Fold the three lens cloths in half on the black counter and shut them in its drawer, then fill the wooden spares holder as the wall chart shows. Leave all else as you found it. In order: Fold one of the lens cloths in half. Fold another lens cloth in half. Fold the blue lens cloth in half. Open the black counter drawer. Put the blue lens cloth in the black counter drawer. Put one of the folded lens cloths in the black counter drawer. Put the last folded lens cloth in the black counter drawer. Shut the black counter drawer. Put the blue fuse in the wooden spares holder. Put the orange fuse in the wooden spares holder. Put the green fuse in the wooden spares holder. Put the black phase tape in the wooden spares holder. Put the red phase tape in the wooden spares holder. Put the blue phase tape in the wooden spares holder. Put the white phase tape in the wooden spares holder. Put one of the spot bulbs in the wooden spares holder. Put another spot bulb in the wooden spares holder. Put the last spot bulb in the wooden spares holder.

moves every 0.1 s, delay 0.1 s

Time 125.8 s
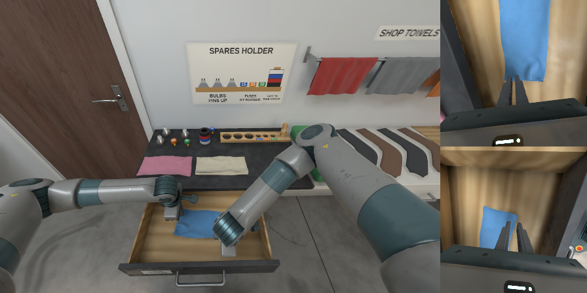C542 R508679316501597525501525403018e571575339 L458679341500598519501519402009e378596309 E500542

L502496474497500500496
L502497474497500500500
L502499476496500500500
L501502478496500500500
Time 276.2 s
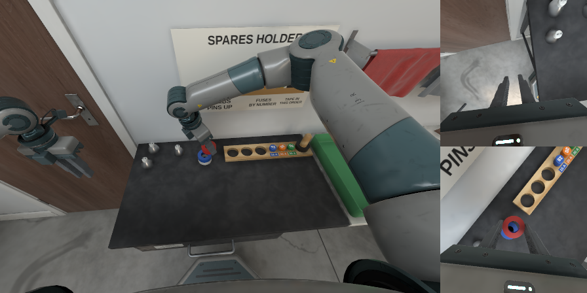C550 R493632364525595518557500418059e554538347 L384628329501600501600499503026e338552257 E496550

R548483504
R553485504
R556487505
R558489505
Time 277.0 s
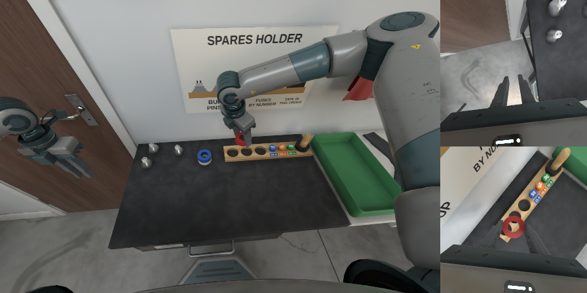C550 R528624368525595518557500418059e588530343 L384628329501600501600499503026e337552257 E496550

R550496505
R550497505
R550497504
R550497504e540498480
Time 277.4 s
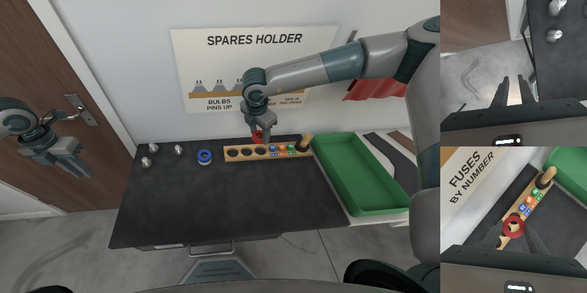C550 R545623370525595518557500418059e603530338 L384628329501600501600499503026e337552257 E496550

R550497505e538498479
R550497505
R550498505
R550497505
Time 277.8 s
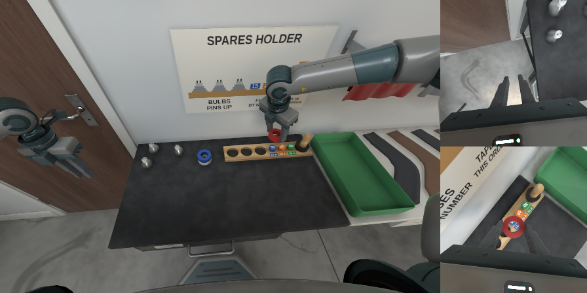C550 R561622371525595518557500418059e617529330 L384628329501600501600499503026e337552257 E496550

R549497506
R549498505
R547499505e528503477
R545499505e525502478
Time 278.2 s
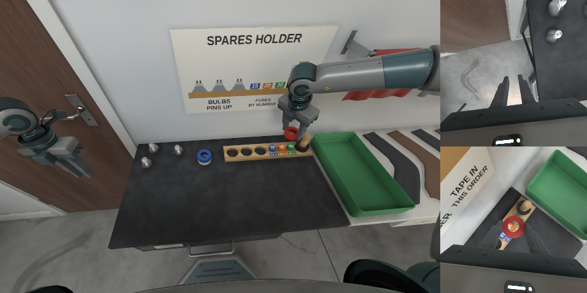C550 R578621374525595518557500418059e630530322 L384628329501600501600499503026e337552257 E496550

R541499505e520502481
R536500505e518504483
R529503504e513506488
R522506503e509506492
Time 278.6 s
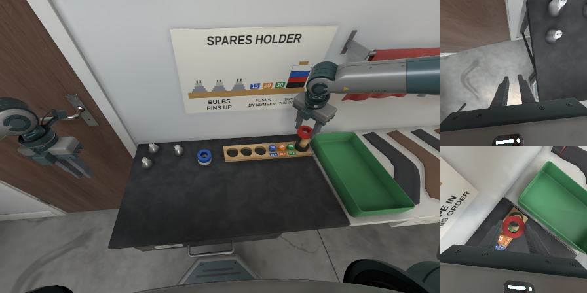C550 R591622376525595518557500418059e638532314 L384628329501600501600499503026e337552257 E496550

R515507502e505505496
R510505501e502503498
R505502500
hold
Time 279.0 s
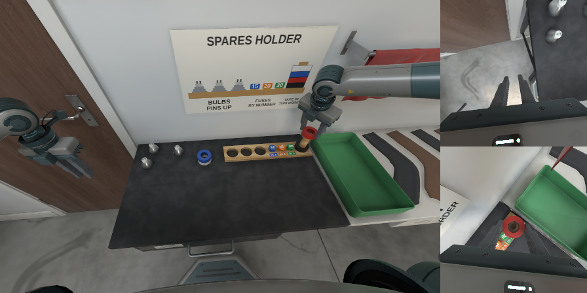C550 R596624377525595518557500418059e640533312 L384628329501600501600499503026e337552257 E496550

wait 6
R500499499
hold
hold
R500501499
R499503500
R499504500
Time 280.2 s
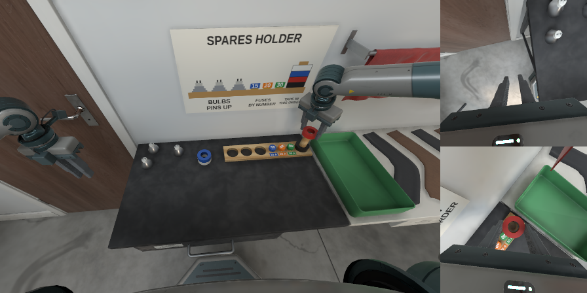C550 R596624377525595518557500418059e640533311 L384628329501600501600499503026e337552257 E496550

R500504500
hold
hold
hold
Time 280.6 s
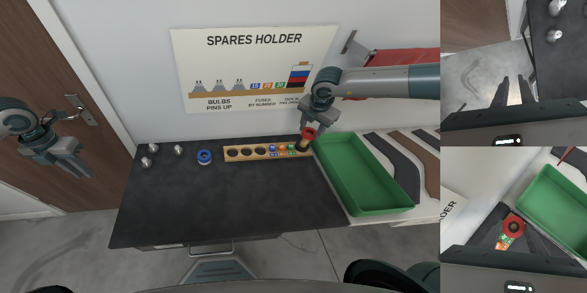C550 R596626377525595518557500418059e640534312 L384628329501600501600499503026e337552257 E496550

hold
R500500499
R500502499
R500504499
R500506499
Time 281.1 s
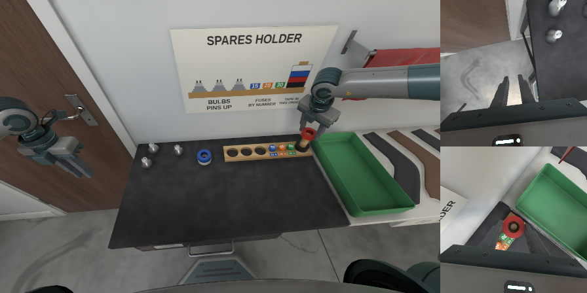C550 R596626377525595518557500418059e640534312 L384628329501600501600499503026e337552257 E496550

R500506499
R501506499
R501505499
R501505499
